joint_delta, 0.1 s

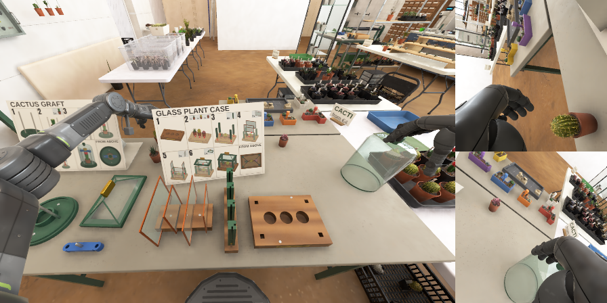R joints 21 73 26 112 77 -100 15, 382 -468 262, 0 0 -100, 100 0 0, 96, tips 15 -12 123, 21 106 124, 4 106 125, -13 107 122, -28 104 102. L joints 87 40 -80 49 97 -44 -68, 732 350 125, 48 29 -83, -51 86 0, 70, tips 15 -4 125, 21 -89 125, 4 -89 125, -12 -90 122, -27 -90 109. Torso joints 262. Base. Head -1 40. Camera 110 -2 536, 72 -1 -69, -1 -100 0

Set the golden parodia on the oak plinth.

R499499500500500500500500 L486498505497500510493501t500500499i500500500m500501500r500500500l500498500 B500500500 E500500
